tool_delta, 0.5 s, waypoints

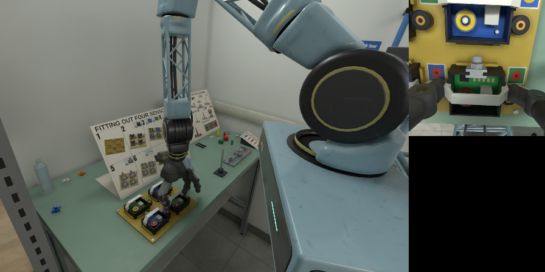R -64 540 578, 0 100 -1, 60 1 80, 67, tips 0 -47 175, 30 99 175, 0 43 174, -30 95 176. Base. Camera 584, 3 43 90, 100 -8 0

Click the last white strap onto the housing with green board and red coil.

R501500513500500500483t500537489i500497501m500450479r500500500 B500500500
